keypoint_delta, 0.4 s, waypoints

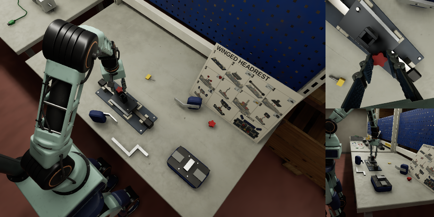R -214 896 546, -1 100 0, -96 -1 -29, 33. Base. Camera 1830, 0 90 44, 100 0 0

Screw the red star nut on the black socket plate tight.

R500500502512500456489500545 B500500500
